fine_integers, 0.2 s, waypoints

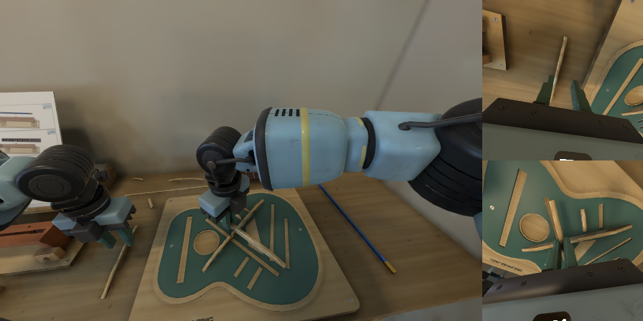R 445 88 51, 0 -1 -100, 88 -48 1, 7. L 359 329 39, 1 -1 -100, 30 -95 2, 33. Base. Camera 208 15 411, 81 14 -57, 17 -99 0
44464,8763,5149,26899,15988,-111,681,35937,32886,3893,30912,4741,136,3281,0,0,0

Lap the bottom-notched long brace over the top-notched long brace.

43835,9712,4232,26861,16186,-63,0,35395,33965,3600,30968,4409,124,3281,-1,-1,0
